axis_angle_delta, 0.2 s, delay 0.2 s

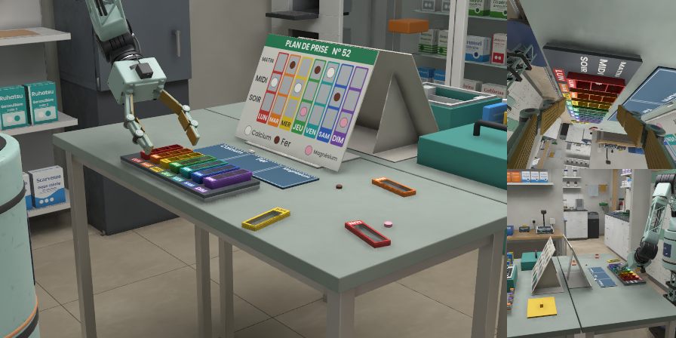R 672 406 67, -1 -79 -62, 100 -1 0, 119. Base. Camera -242 -1112 546, 58 76 -30, 79 -61 -1

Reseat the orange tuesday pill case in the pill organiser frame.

position: -0.1 0.1 -0.4; rotation: -0.25 -0.30 0.92 0.5
base: 0.0 0.0 0.0
